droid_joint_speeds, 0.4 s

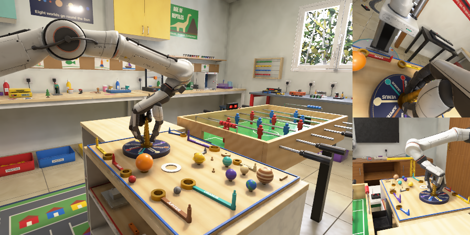R joints -1 61 45 -34 136 156, 661 52 842, 0 1 -100, -90 44 0, 20, tips 21 46 177, 34 87 178, 9 87 178, -14 60 79, -31 59 72. Torso joints 452. Base. Camera 292 -677 1101, 56 80 -21, 82 -57 2

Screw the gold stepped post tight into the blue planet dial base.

[-0.26, 0.06, -0.10, -1.04, 0.40, -1.52, 0.78, 0.000, -0.015, 0.001, 0.000, 0.015, 0.000, 0.000, 0.016, 0.001, 0.001, 0.001, 0.003, -0.002, -0.002, 0.002, 0.000, 0.000, 0.000, 0.000]
